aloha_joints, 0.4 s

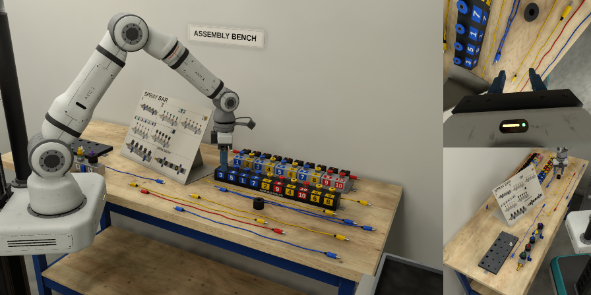R joints -19 31 101 0 48 21, 566 175 144, -1 0 -100, -5 -100 0, 50. Torso joints 547. Base. Camera 426 -1151 741, 9 92 -38, 100 -9 1
[-0.331, 0.545, 1.769, 0.007, 0.841, 0.373, 0.46, 0.547, 0.000, 0.000, 0.000]

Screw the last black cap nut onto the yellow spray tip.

[-0.210, 0.792, 1.478, -0.006, 0.875, 0.019, 0.46, 0.547, 0.000, 0.000, 0.000]
